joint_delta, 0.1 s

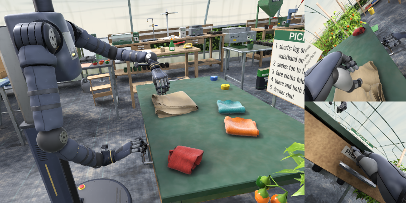R joints -1 22 -71 63 -103 -77 141, 371 -140 709, 84 1 -54, 54 1 84, 0, tips 65 96 80, 23 80 105, 5 84 111, -13 79 106, -30 78 105. L joints 49 43 -65 93 97 -50 -51, 512 93 930, 4 -21 -98, -17 96 -21, 27, tips 15 -26 124, 21 -67 125, 4 -68 125, -13 -68 122, -28 -70 109. Torso joints 785. Base. Camera 355 -960 1317, 10 92 -38, 99 -14 -9

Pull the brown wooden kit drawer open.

R511486500469499502516500t500501500i500500500m500500500r500500500l500504501 L500500500500500500500499t500500500i500499500m500500500r500500500 B500500500
